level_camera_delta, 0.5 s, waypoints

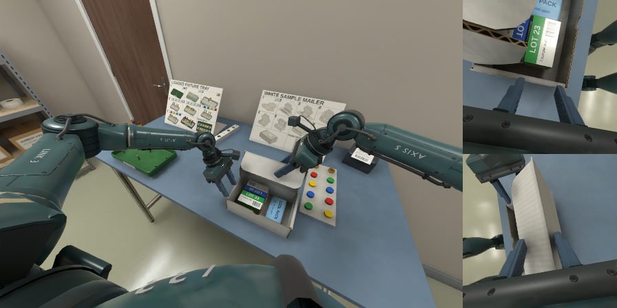R 158 351 347, -46 86 20, 47 5 88, 46. L -7 474 365, 39 90 -21, -47 0 -88, 50. Base. Head 18 40. Camera 555, 0 64 77, 100 0 0

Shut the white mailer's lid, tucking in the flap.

R478557457523499487502 L500513501501500502499 B500500500
